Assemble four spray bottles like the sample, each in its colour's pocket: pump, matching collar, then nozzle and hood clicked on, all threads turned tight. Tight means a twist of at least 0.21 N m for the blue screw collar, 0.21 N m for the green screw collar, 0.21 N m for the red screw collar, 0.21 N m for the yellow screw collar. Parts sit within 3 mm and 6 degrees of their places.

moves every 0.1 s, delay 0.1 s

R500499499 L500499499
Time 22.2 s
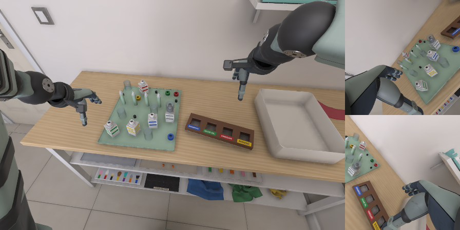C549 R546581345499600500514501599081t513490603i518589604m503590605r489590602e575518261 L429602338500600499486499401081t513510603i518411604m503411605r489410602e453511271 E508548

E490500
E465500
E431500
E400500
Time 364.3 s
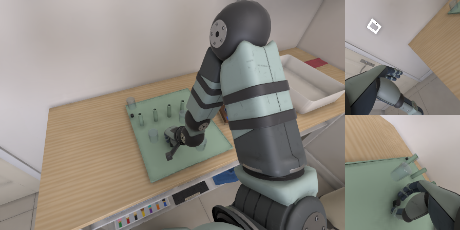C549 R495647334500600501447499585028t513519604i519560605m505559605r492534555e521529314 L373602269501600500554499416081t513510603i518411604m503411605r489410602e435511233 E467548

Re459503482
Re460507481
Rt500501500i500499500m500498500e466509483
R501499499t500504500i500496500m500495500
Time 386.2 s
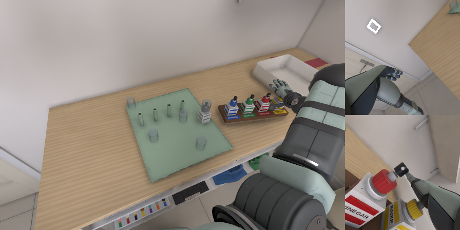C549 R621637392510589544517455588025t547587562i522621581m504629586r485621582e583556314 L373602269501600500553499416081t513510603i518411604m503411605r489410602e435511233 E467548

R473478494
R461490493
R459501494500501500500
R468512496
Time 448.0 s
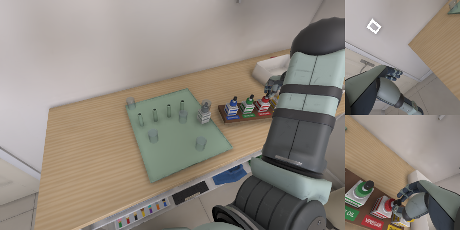C549 R603622383500600500514500599023t513522604i520557605m505556605r491534550e562536316 L373602269501600500553499416081t513510603i518411604m503411605r489410602e435511233 E467548

R499497499t500501500i500500501m501500500r500500504
R500490499m501499501r500500503
R502483499i500499500
R511478500
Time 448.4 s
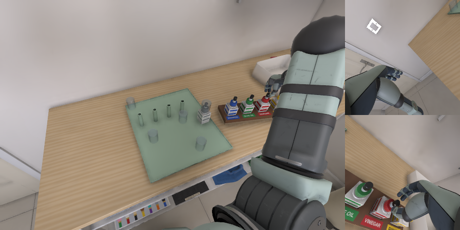C549 R603620383500600500514500599024t513521604i520558606m506558605r491534555e562535316 L373602269501600500554499416081t513510603i518411604m503411605r489410602e435511233 E467548

R522478501
R534486502
R539497504
R533510504
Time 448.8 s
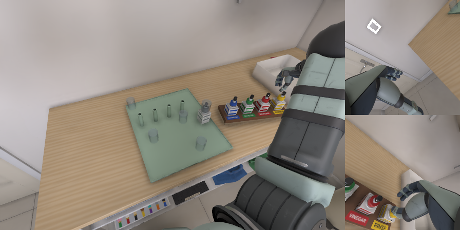C549 R614613385500600500514500599024t513521604i520558605m506557606r491534555e568536313 L373602269501600500553499416081t513510603i518411604m503411605r489410602e435511233 E467548

R522518502500500500500
R510519500
R502516499
R499509499
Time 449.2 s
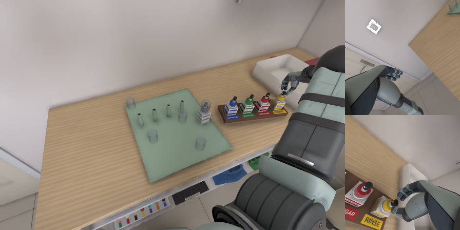C549 R622621385500600499514501599024t513521604i520558605m506557606r491534555e577545313 L372602269501600500553499416081t513510603i518411604m503411605r489410602e434511233 E467548

hold
hold
hold
Rt500501501i500497500m500496500
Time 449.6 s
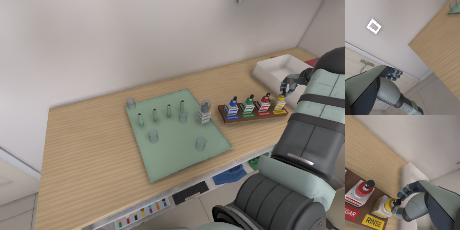C549 R622622386500600500514500599024t513521604i520558605m506557606r491534555e578547314 L373602269501600500554499416081t513510603i518411604m503411605r489410602e434511233 E467548

Rt500503501i500495500m500494500
Rt500504500i500495500
Rt500505500i500495500m500494500
Rt500505500i500495500m500494500
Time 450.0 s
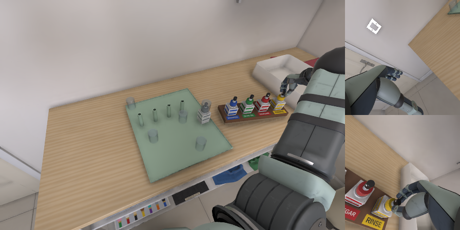C549 R622622386500600500514500599016t513524605i520553605m506552606r491534555e578547314 L373602269501600500554499416081t513510603i518411604m503411605r489410602e434511233 E467548

Rt499504500i500495500m500494500
Rt499500500i500495500m500499500
Rt500503499i500499500m500498499
hold
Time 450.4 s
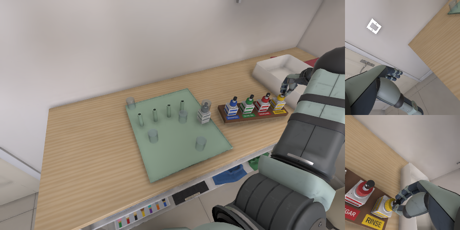C549 R622622386500600500514500599011t513525605i520548606m506548606r491534555e578547314 L373602269501600500554499416081t513510603i518411604m503411605r489410602e434511233 E467548

R500499499r500500499
hold
hold
hold
R500498499
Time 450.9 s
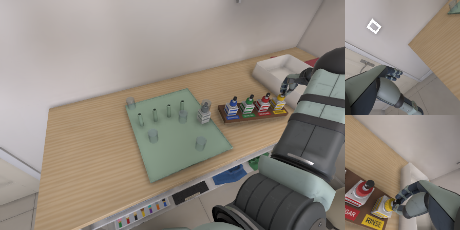C549 R622622386500600500514500599010t513526605i520549606m506548606r491534554e578547314 L373602269501600500554499416081t513510603i518411604m503411605r489410602e434511233 E467548

R500497499
R500496498
R500496498
hold
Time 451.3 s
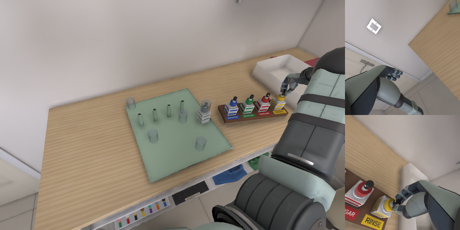C549 R622622386500600500514500599010t513526605i520549606m506548606r491534554e578546314 L373602269501600500554499416081t513510603i518411604m503411605r489410602e434511233 E467548

R499498499
hold
hold
R500497498t501505499i499498499m499497499
R500495498t502515495i498493497m499492496r500501499
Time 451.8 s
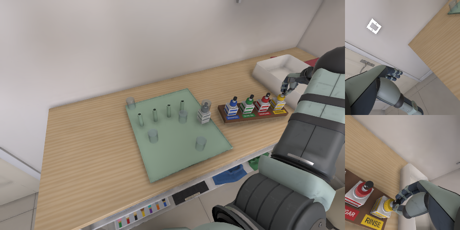C549 R622621386500600500514500599010t513526605i520549606m506548606r491534554e578546314 L373602269501600500554499416081t513510603i518411604m503411605r489410602e434511233 E467548

R500494499t503526489i498487494m499487493r500500498
R499494499t504533483i497483492m499484490r500500498
Rt502526488i498487494m499488493r500500498
Rt502523490i497489495m498488494r500500498
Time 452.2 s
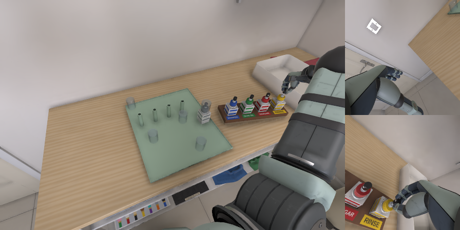C549 R622619386500600500514500599006t514529604i521548605m506547605r491534553e578545313 L373602269501600500554499416081t513510603i518411604m503411605r489410602e434511233 E467548

Rr500500498
Rr500500498
hold
Ri497487495m500489494r500501498
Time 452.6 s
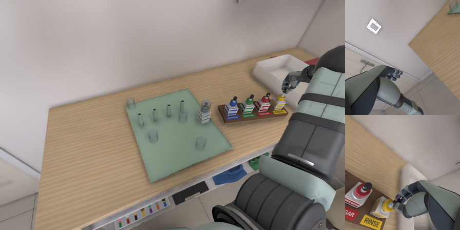C549 R622619386500600500514500599006t514529604i520549605m504546605r491534550e578545313 L373602269501600500554499416081t513510603i518411604m503411605r489410602e434511233 E467548

hold
R500500498
R500502497t501522491m500490495r500501499
R500503497
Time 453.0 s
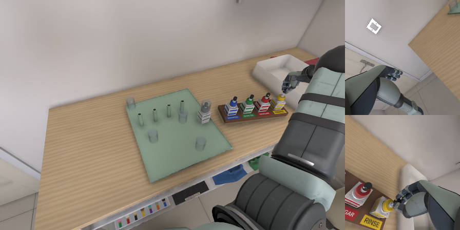C549 R622619386500600500514500599006t514530604i519550605m504546605r491535548e578545313 L373602269501600500554499416081t513510603i518411604m503411605r489410602e434511233 E467548

R500503498
R500503499
R500504499t500521491i498485494r500501499
R500503499
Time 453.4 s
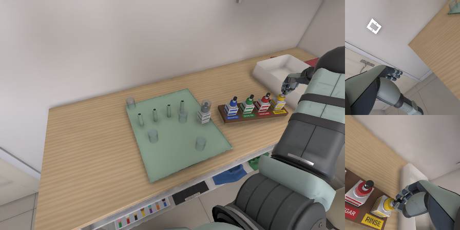C549 R622621385500600500514500599005t514530604i519550605m503545605r491536548e578546313 L373602269501600500554499416081t513510603i518411604m503411605r489410602e434511233 E467548

R499502498
R499501498t500522490m501490494
hold
Rt500525488i496484493m501489494
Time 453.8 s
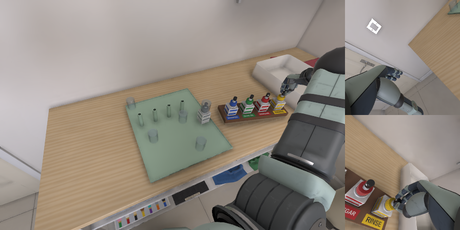C549 R622622386500600500514500599004t514530604i521549605m503545605r491537547e578547314 L373602269501600500554499416081t513510603i518411604m503411605r489410602e434511233 E467548

R500501498t501528485i496482491m501487492
Rt501530484i496481491
R500502498i498480490
R500504498t501528485m502487492
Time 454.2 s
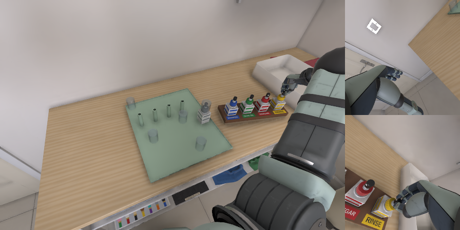C549 R622622386500600500514500599004t513531604i519550605m502545604r491537547e578547314 L373602269501600500554499416081t513510603i518411604m503411605r489410602e435511233 E467548

hold
hold
Ri496479490m502489494
hold
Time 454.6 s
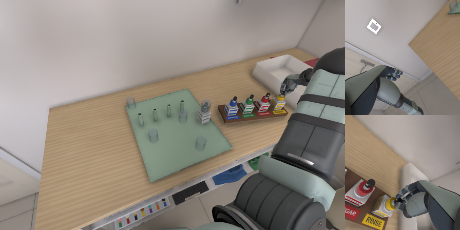C549 R622623386500600500514500599002t512532603i521550605m503543603r491537547e578547314 L373602269501600500554499416081t513510603i518411604m503411605r489410602e435511233 E467548

hold
R501505499
R501506499
hold
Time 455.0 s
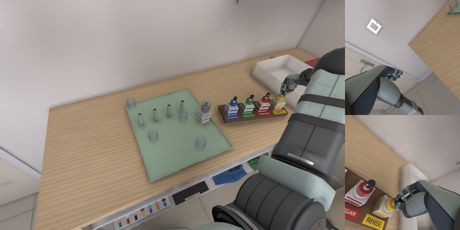C549 R622623386500600500513500599002t512532603i518551605m502542603r491537547e579547314 L373602269501600500553499416081t513510603i518411604m503411605r489410602e435511234 E467548

Ri498477489
hold
hold
R501507498
